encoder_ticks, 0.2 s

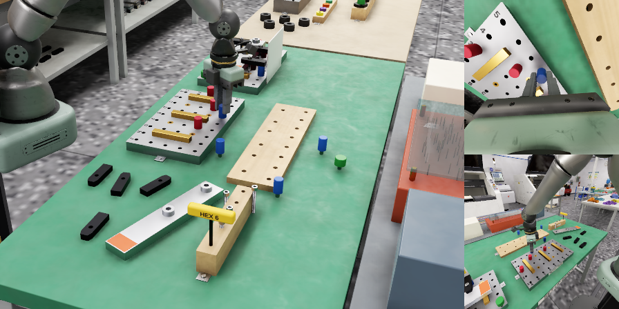R joints 32 33 -15 107 12 41 -43, 404 -339 876, 0 0 -100, -18 -98 0, 20. Torso joints 499. Base. Camera -693 -1235 1547, 68 53 -50, 63 -78 3
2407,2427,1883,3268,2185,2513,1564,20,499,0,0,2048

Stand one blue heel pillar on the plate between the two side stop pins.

2409,2434,1885,3268,2188,2506,1562,0,499,0,0,2048
